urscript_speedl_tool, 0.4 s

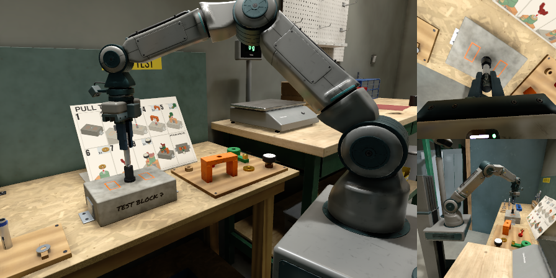R -232 189 680, -1 100 1, 28 -1 96, 15. Base. Camera 355, -1 25 97, 100 2 0

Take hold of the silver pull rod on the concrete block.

speedl(in_tool([-0.001, 0.000, 0.000, 0.01, -0.01, 1.08]), a=5)
rq_move(255)
set_base([0.000, 0.000, 0.000])
